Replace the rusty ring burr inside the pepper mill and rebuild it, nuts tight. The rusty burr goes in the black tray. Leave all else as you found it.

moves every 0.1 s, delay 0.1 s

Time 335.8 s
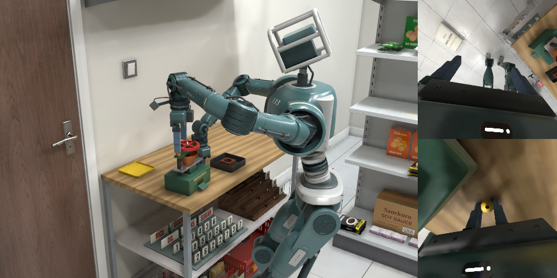C521 R487724735500600500450500587025e539629772 L474639604500600500512500599110e519596545

R500497500500499500500
R500482500500491500500
R499465500500482500500
R499450499500470500500
R499444497500460499500e510474506
R498441496500454499500
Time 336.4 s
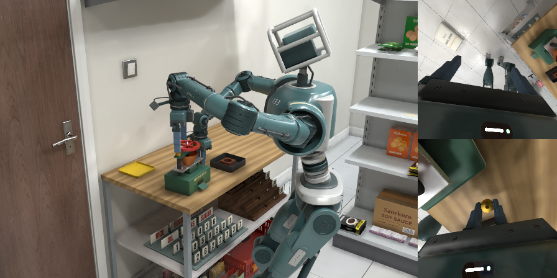C521 R487711735499600500430500571025e542624774 L474639604500600500512500599110e519596545

R497441494500452499500
R496441491500451499500
R496442489500450499500
R494445485500448499500e495480494
R493449482500448500500e491478490
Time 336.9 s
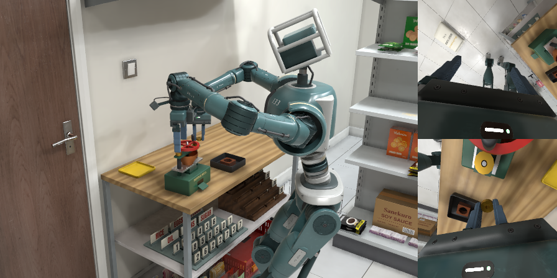C521 R486680731500600500400500492025e545612775 L474639604500600500512500599110e519596545

R491455478500448500500
R491461475500448500500
R489471470500447500500
R488481467500447500500
R488494465500448499500e476496478
